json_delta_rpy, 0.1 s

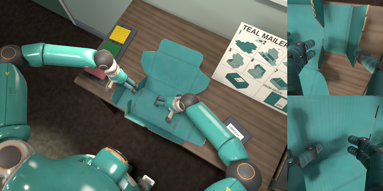R 467 -22 32, -3 42 -91, -11 90 42, 48, tips 0 -32 145, 12 33 146, -12 33 146. L 447 171 91, 2 -21 -98, -5 98 -21, 75, tips 0 44 145, 12 -47 147, -12 -48 146. Base. Camera 228 -149 1042, 22 23 -95, 51 -85 -8

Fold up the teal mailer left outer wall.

{"right": {"grip": 0.52}, "left": {"position": {"x": -0.4, "y": 7.0, "z": 3.8}, "rotation": {"roll": -1.7, "pitch": 0.0, "yaw": 0.1}, "grip": 0.50}, "base": {"forward": -0.1, "left": -0.3, "turn_left": 0.0}}
